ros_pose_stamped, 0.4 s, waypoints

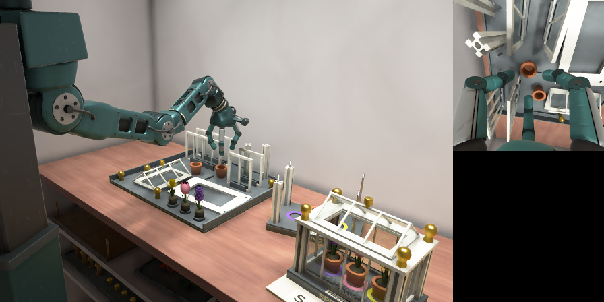R 702 -182 125, 8 1 -100, -67 74 -4, 56, tips 0 -36 152, 32 18 152, -31 18 152. Base. Camera -523 -533 573, 91 25 -34, 27 -96 2
pose: {position: {x: 0.7019, y: -0.1824, z: 0.1255}, orientation: {x: -0.359, y: 0.932, z: -0.009, w: 0.039}}
gripper: {position: 0.0558}
thumb: {thumb_x: 0.0000, thumb_y: -0.0362, thumb_z: 0.1524}
index: {index_x: 0.0315, index_y: 0.0182, index_z: 0.1522}
middle: {middle_x: -0.0311, middle_y: 0.0180, middle_z: 0.1522}
base: {forward: 0.0000, left: 0.0000, turn_left: 0.000}

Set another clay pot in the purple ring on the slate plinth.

pose: {position: {x: 0.7088, y: -0.1772, z: 0.0479}, orientation: {x: -0.371, y: 0.928, z: -0.008, w: 0.043}}
gripper: {position: 0.0553}
thumb: {thumb_x: 0.0000, thumb_y: -0.0365, thumb_z: 0.1523}
index: {index_x: 0.0316, index_y: 0.0182, index_z: 0.1521}
middle: {middle_x: -0.0310, middle_y: 0.0184, middle_z: 0.1521}
